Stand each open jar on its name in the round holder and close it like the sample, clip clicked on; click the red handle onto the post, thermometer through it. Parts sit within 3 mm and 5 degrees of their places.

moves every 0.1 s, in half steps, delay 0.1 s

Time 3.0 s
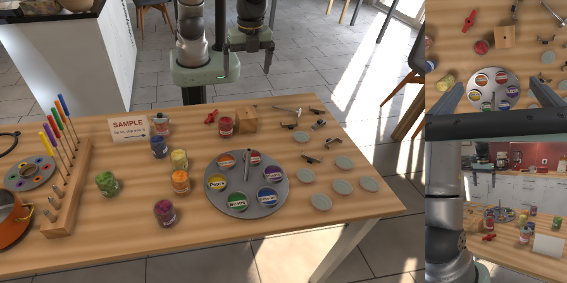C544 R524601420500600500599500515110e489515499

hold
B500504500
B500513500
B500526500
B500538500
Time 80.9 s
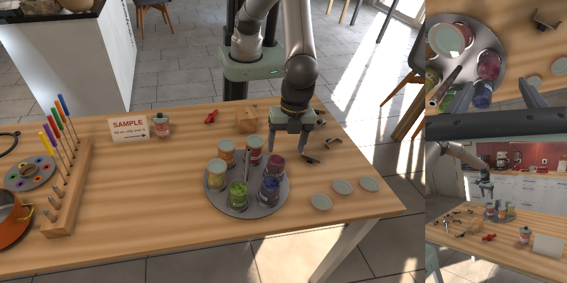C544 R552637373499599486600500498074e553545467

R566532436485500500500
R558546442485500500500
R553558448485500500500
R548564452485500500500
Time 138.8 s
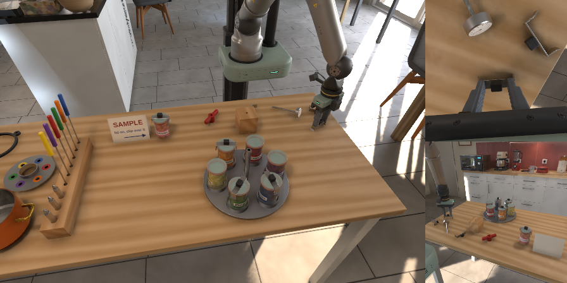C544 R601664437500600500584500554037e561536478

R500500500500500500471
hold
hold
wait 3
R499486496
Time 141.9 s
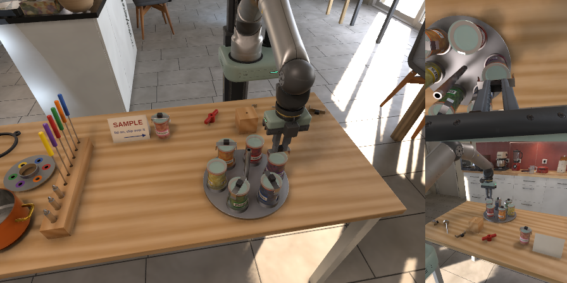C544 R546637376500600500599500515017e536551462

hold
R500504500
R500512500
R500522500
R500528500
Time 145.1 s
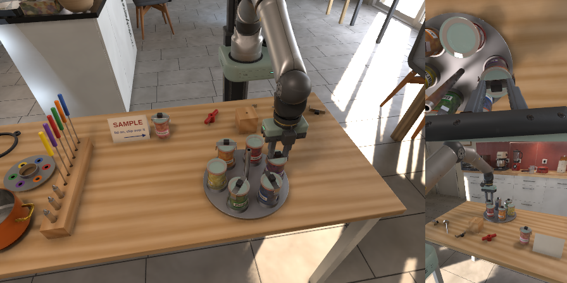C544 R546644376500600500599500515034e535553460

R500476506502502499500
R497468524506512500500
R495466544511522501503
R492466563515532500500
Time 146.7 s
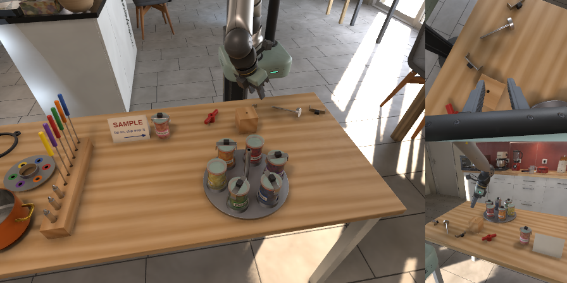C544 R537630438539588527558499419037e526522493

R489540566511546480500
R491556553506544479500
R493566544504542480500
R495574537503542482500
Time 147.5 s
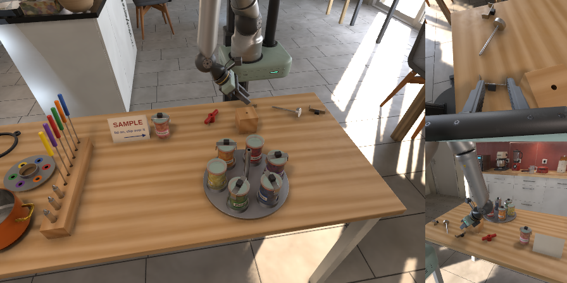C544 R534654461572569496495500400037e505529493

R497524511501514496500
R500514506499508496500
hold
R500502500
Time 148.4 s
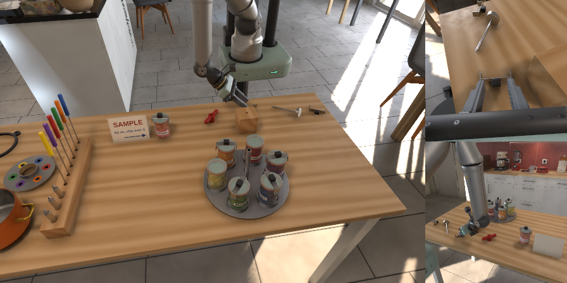C544 R533661464574565486482500402037e497534491

R515530500
R516532497
R510522497
R504510499
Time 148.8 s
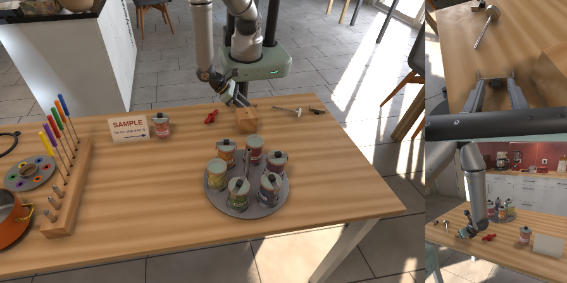C544 R536667464575565487482500402037e494539487

hold
hold
R500500500500500500471
hold
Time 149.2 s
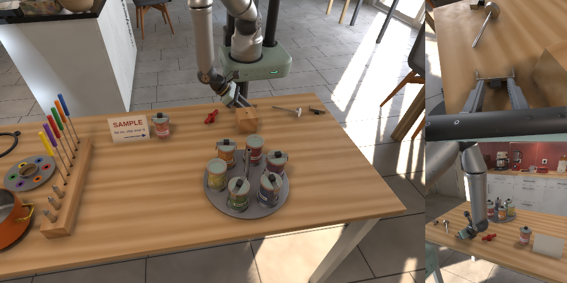C544 R537668464574565487482500402037e493540486

hold
hold
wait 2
R500486500501500502500
R500468500502496506500
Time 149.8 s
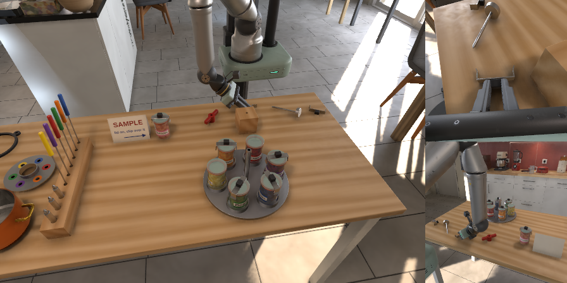C544 R537668464574565487482500402017e493540486

R501448502502490512500
R501434502501484516500
R500418500503476522500
R501408497503472529500
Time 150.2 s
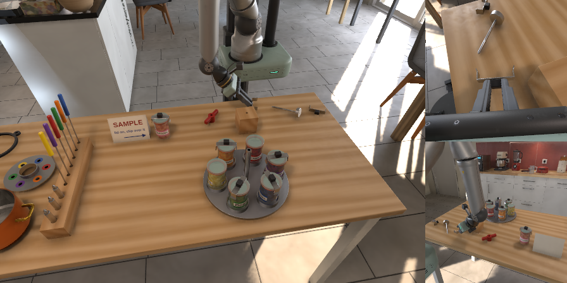C544 R537657464569572492489499401017e505529493

R501404497499470532500
R499406496499470532500
R492420481497468532500
R487440464496468533500
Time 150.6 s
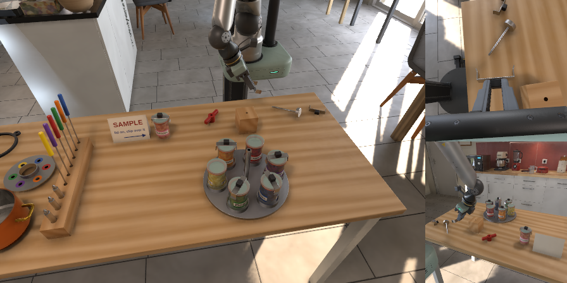C544 R536636463551586505511500401017e526514512

R480462441493468531500
R473478425489468533500
R467490414487468533500
R465496408485468532500
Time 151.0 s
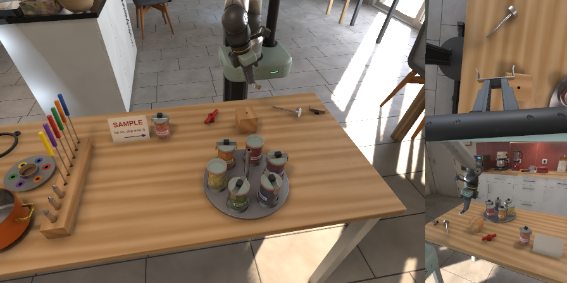C544 R532627452526596510536500407017e531513514

R464500402482466531500
R464500402480466529500
R464502402479468527500
R463502401477468528500
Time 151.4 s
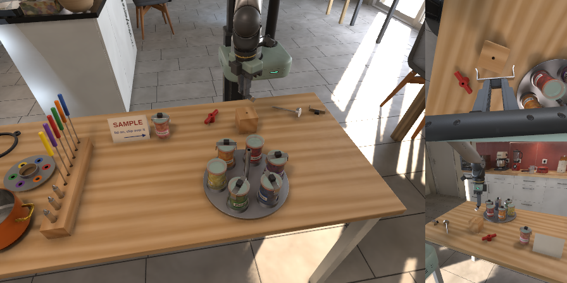C544 R524626431501600501558500419017e532516504

R463502401475466527500
R462500405472466523500
R462502403471466522500
R462504403471468522500
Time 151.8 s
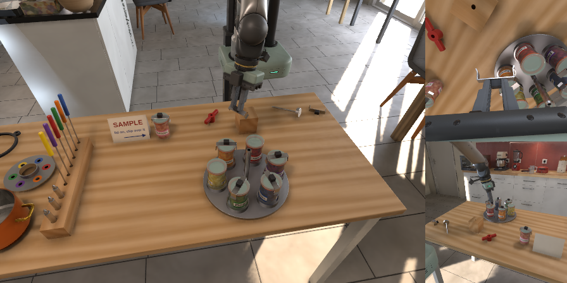C544 R516626409484597480577500436017e533520496

R462506405470468520500
R463510409469468516500
R463520413469468514500
R466528418468470512500
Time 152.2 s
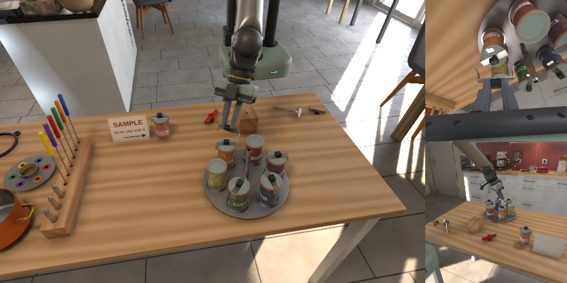C544 R508627387478587456590500457017e531525488

R470532432471474509500
R475530447476478505500
R483524465484484503500
R490516480490492503500
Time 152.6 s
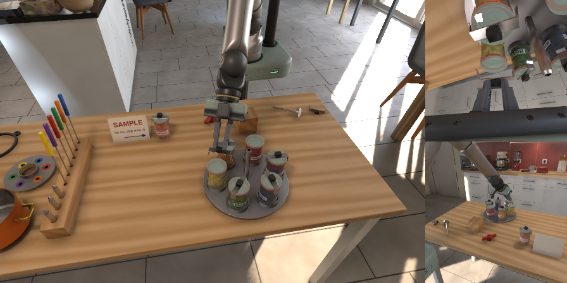C544 R503633372484574435597500476017e526532479

R495508489494496502500
R496506495
hold
hold
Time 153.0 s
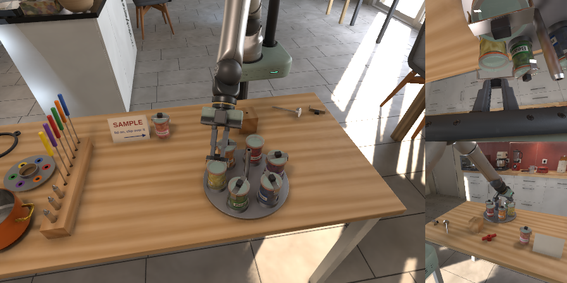C544 R501635369486571431598500480017e524535476

hold
R498504501
R498512501
R500522500
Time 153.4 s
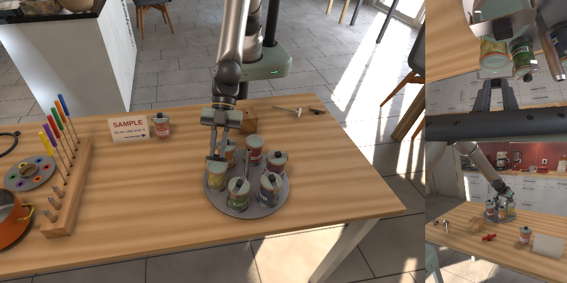C544 R501636369486571431598500480017e524535476

R500528500
R500526500
R500518500
R500516500502500499500
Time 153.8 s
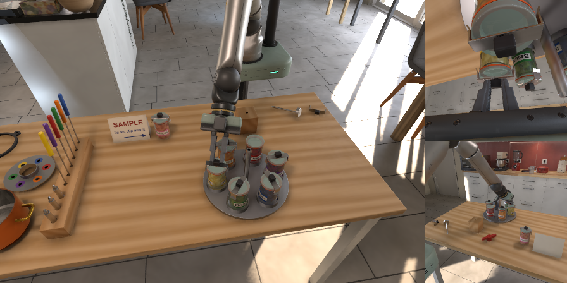C544 R501641368486571431598500480017e525538473

R499520496504500499500
R499526496508500498500
R499532496
hold
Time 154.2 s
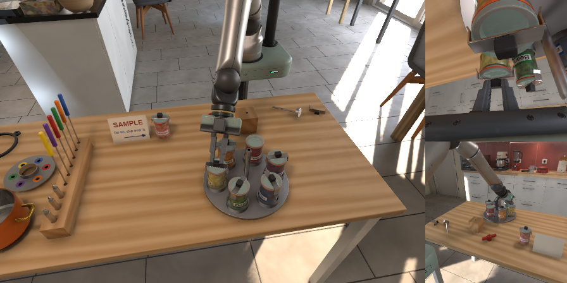C544 R501642368486572432598500480017e524538473

R499528498506500500500
R500514500503500501500
R501498504498500501500
R501492502
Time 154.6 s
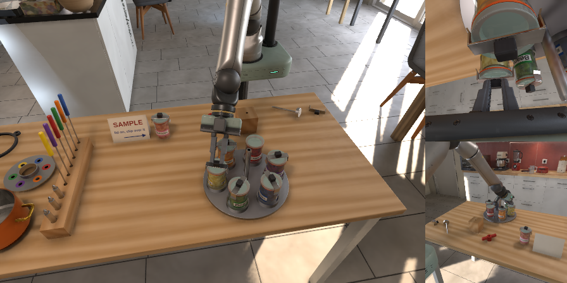C544 R501642368486571431598500480017e525538473

R500488500
R500488500
hold
hold
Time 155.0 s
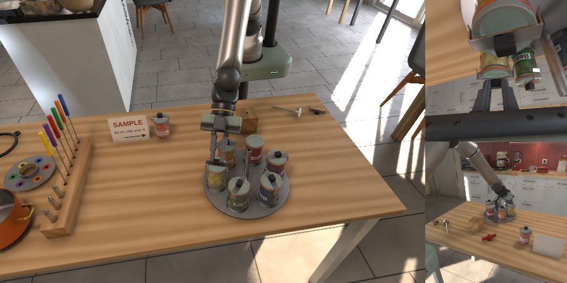C544 R501640369486571431598500480017e525537474

hold
R500506500
R500512500
R500510500
hold
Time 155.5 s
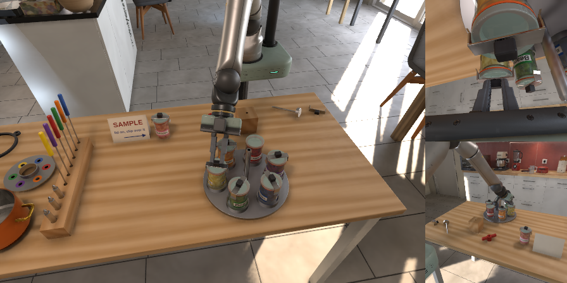C544 R501642368486571431598500480017e525538473

hold
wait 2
R500502500500500500517
hold
hold
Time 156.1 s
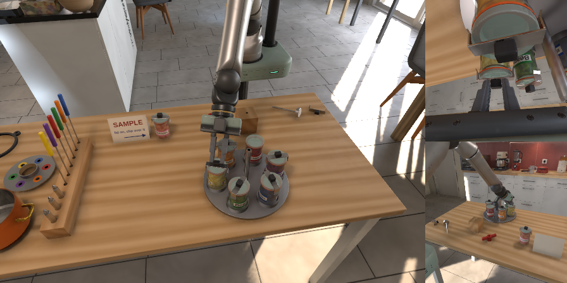C544 R501642369486570430598500480033e526538473

hold
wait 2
R500486500
R501472502502500499500
R509462514508500500500
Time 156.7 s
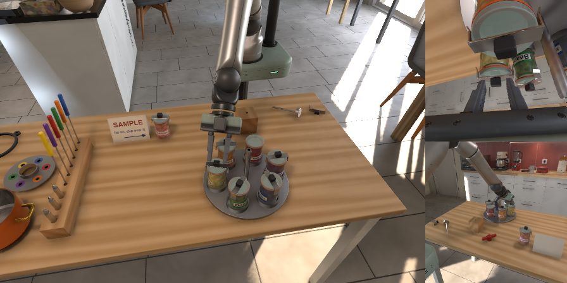C544 R501640369486571431598500480034e525538473

R518460526512502498503
R533468544518504497500
R546480559524502495500e493466544
R554488571525502494500e495466545
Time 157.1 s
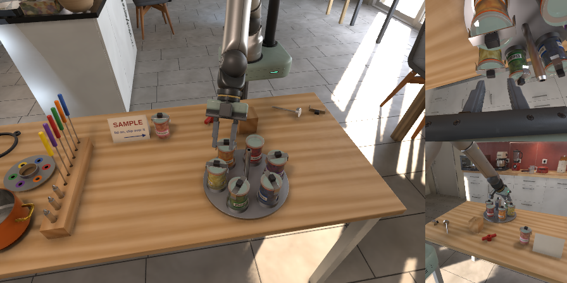C544 R506633376486578439598500479037e524531481

R558494580527504494500
R564500585527504494500
R564502585529504493500
R570502579529504491500
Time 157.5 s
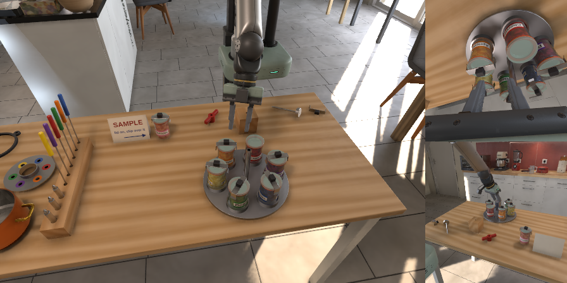C544 R519631394489589456597500476037e525524490

R579502572529504491500
R585500564529504491500
R591502556529504491500
R594502548529502491500
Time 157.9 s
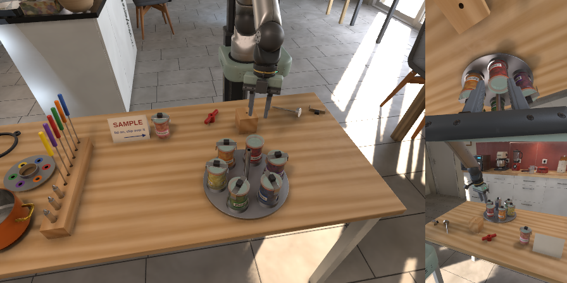C544 R537631409494597476596500473037e530521495

R596502548529502491500
R596502546529504491500
R596504546527504492500
R588514546527504492500e513516473
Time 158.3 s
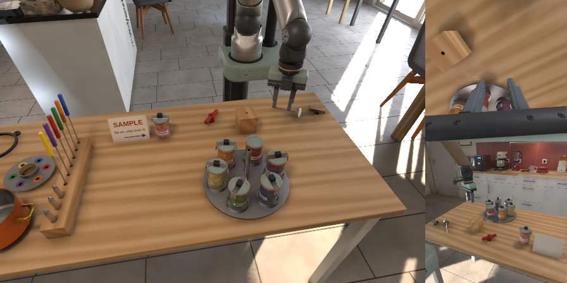C544 R558631420499600497596500471037e534521493

R579522547527504492500
R571534547525504492500
R567540548524502490500
R563544549524502490500
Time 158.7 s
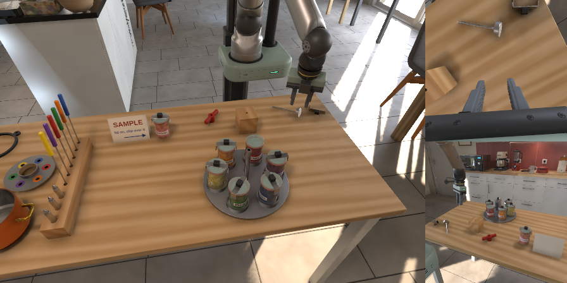C544 R575637431505598516595500468037e538525487

R561548548522504491500
R562548550522504491500
R559548549522504491500
R559550549522502491500
